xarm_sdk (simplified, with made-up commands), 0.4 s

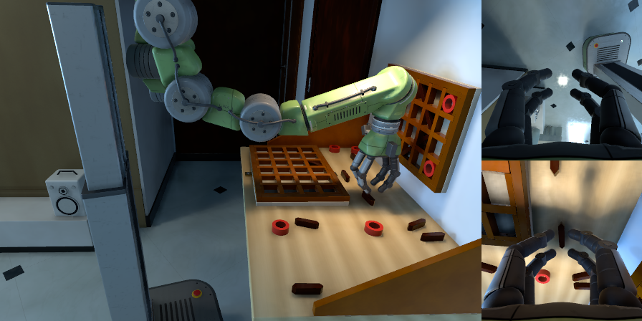R 556 -357 49, 0 1 -100, 99 -15 0, 20, tips 19 -18 147, 18 18 147, -18 18 147, -18 -18 147. L 205 480 57, 1 0 -100, -18 -98 0, 30, tips 18 23 147, 18 -23 147, -18 -23 147, -18 23 147. Base. Camera 20 -927 445, 27 86 -43, 96 -29 1
right.set_servo_cartesian([555.7, -357.0, 49.4, -179.7, -0.5, 81.4])
right.set_gripper_position(133)
right.move_thumb(18.6, -17.9, 146.8)
right.move_index(18.4, 17.8, 146.5)
right.move_middle(-18.4, 17.6, 146.8)
right.move_ring(-18.4, -17.8, 146.8)
left.set_servo_cartesian([204.8, 480.4, 57.4, -179.9, -0.3, -10.6])
left.set_gripper_position(202)
left.move_thumb(18.4, 23.0, 146.7)
left.move_index(18.4, -23.0, 146.7)
left.move_middle(-18.4, -23.0, 146.7)
left.move_ring(-18.4, 23.0, 146.7)
base.move(0.0, 0.0, 0.0)

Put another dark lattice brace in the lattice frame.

right.set_servo_cartesian([556.2, -356.0, 39.8, -179.9, -0.3, 81.7])
right.set_gripper_position(137)
right.move_thumb(18.6, -17.9, 147.0)
right.move_index(18.4, 18.2, 147.1)
right.move_middle(-18.4, 18.0, 146.9)
right.move_ring(-18.4, -18.1, 147.0)
left.set_servo_cartesian([204.6, 480.6, 57.3, -179.9, -0.4, -10.6])
left.set_gripper_position(201)
left.move_thumb(18.4, 22.7, 146.9)
left.move_index(18.4, -22.6, 146.9)
left.move_middle(-18.4, -22.6, 146.9)
left.move_ring(-18.4, 22.6, 146.9)
base.move(0.0, 0.1, 0.0)
